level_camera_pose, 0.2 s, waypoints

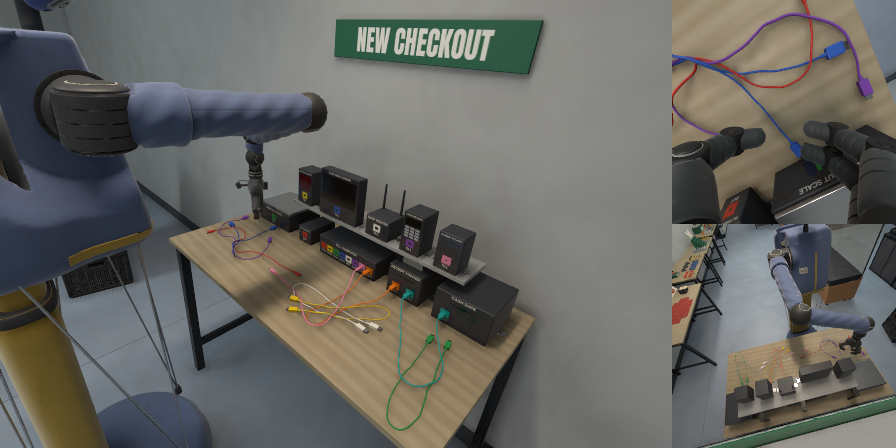R -312 694 1442, 0 100 0, -16 0 99, 43, tips 0 -34 163, 15 31 163, -15 32 163. Base. Camera 787, 3 45 89, 100 -6 0
R422673610500600500484500599043t500500500i500500500m500500500 B500500500

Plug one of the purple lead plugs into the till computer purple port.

R416674623500600501474500596043t500501496i500500498m500500498
